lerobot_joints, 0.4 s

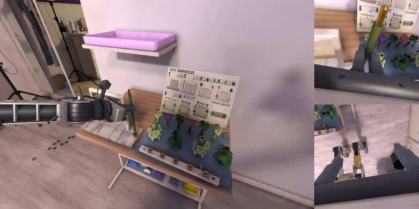R joints 140 56 -109 96 -61 110 -140, 388 -301 413, 0 0 -100, 0 -100 0, 110. L joints 98 83 -119 124 15 -25 -107, 496 286 192, 85 -28 -45, -31 -95 -1, 10. Torso joints 346. Base. Head 21 35. Camera 122 32 516, 77 29 -57, 36 -93 0
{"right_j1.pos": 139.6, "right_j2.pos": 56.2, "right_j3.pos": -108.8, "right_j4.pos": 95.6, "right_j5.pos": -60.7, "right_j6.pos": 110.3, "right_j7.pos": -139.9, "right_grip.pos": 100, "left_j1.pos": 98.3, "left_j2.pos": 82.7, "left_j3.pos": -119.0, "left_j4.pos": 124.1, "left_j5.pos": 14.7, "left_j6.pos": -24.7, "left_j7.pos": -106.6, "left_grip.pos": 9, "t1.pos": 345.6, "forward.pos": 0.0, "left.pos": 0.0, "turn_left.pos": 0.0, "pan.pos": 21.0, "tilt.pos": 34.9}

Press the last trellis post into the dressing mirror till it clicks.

{"right_j1.pos": 139.6, "right_j2.pos": 56.2, "right_j3.pos": -108.8, "right_j4.pos": 95.6, "right_j5.pos": -60.7, "right_j6.pos": 110.3, "right_j7.pos": -139.9, "right_grip.pos": 100, "left_j1.pos": 96.7, "left_j2.pos": 82.0, "left_j3.pos": -118.8, "left_j4.pos": 123.5, "left_j5.pos": 12.5, "left_j6.pos": -24.5, "left_j7.pos": -104.4, "left_grip.pos": 6, "t1.pos": 345.6, "forward.pos": -0.1, "left.pos": 0.0, "turn_left.pos": 0.0, "pan.pos": 20.9, "tilt.pos": 34.9}
